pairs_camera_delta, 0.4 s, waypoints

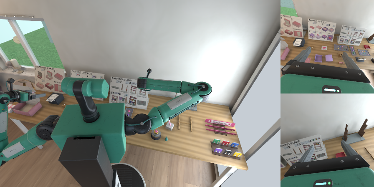R 79 -93 1140, 31 -11 94, 93 22 -28, 94. L -704 -2 954, 27 -12 95, 95 19 -24, 110. Base. Camera 1096, -2 -76 -65

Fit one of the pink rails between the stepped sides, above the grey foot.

R: position x=+62 y=+25 z=+134 rotation rx=-15.3 ry=-13.3 rz=+1.3 | L: position x=+0 y=+0 z=+0 | base forward=+0 left=+0 turn_left=+0.0
